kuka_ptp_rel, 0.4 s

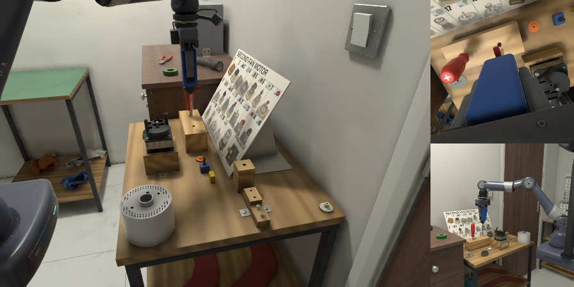R joints -35 48 40 0 92 37, 544 337 253, 0 0 -100, -3 -100 0, 42. Torso joints 476. Base. Camera 435 -463 468, 20 85 -50, 97 -23 -1

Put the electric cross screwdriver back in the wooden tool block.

PTP_REL {A1 -0.06, A2 1.26, A3 0.18, A4 -0.01, A5 -1.53, A6 -0.34}
GRIP(32.0)
